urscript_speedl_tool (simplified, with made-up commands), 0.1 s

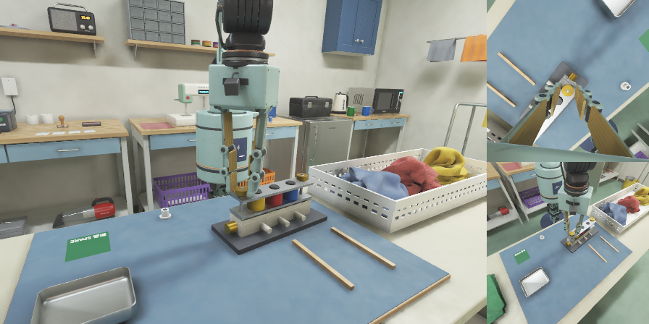R 3 208 544, 0 100 0, -91 0 42, 37. Base. Camera 354, 1 29 96, 100 -3 0

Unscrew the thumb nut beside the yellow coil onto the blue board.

speedl(in_tool([0.001, -0.001, 0.004, 0.00, 0.00, 1.56]), a=5)
rq_move(201)
set_base([0.000, 0.000, 0.00])
